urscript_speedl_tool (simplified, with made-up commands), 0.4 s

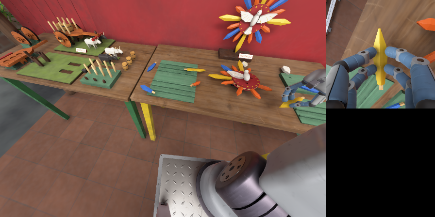R 563 371 293, 0 100 1, -35 -1 94, 14, tips 18 -14 146, 18 16 146, -18 14 146, -18 -15 146. Base. Camera 1299, 0 83 56, 100 0 0

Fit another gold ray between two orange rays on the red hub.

speedl(in_tool([0.181, 0.088, 0.000, 0.02, -0.01, -1.63]), a=5)
rq_move(255)
set_thumb([0.000, 0.008, -0.005])
set_index([0.000, -0.012, -0.010])
set_middle([0.000, -0.010, -0.010])
set_ring([0.000, 0.010, -0.009])
set_base([0.000, 0.000, 0.000])
